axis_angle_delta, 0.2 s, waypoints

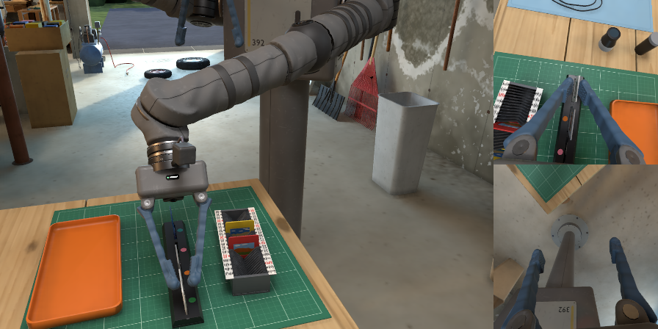R 327 -94 305, 0 0 -100, 14 -99 0, 124. L 807 74 54, 50 33 -80, 55 -83 0, 10. Camera 1214 316 436, -86 -31 -41, -34 94 0

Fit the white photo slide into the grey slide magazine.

left position: 0.0 0.0 0.0; rotation: 0.47 -0.83 -0.29 0.1; gripper: 0.0
